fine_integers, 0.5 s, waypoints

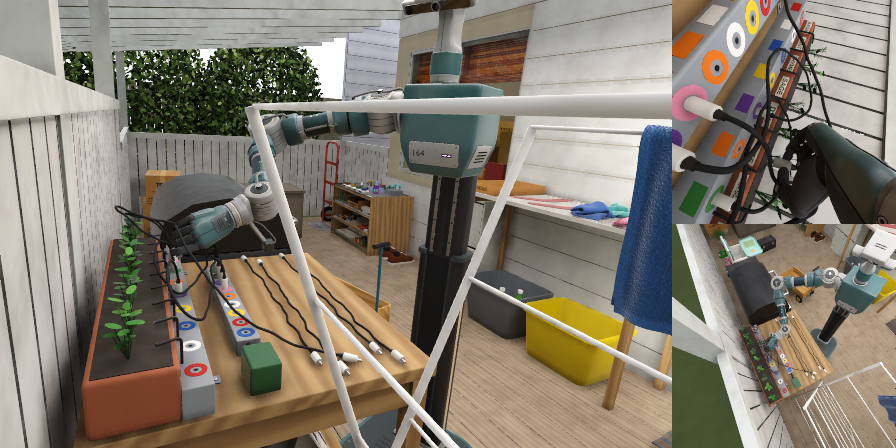R 613 -319 125, 51 -73 -44, 82 58 -1, 2, tips 17 35 106, 19 59 107, 6 45 62, -10 43 56, -22 42 51. Base. Camera 1053 484 421, -76 -61 -25, -64 77 6
61274,-31866,12504,9520,18556,-6030,171,1731,3536,10578,1853,5892,10724,630,4521,6231,-1010,4278,5556,-2178,4188,5109,0,0,0

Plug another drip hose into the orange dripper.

61837,-32370,8456,9628,17899,-5609,0,1843,4131,10295,1941,5349,10471,633,4453,6232,-1063,4244,5573,-2091,4056,5259,-44,18,-3
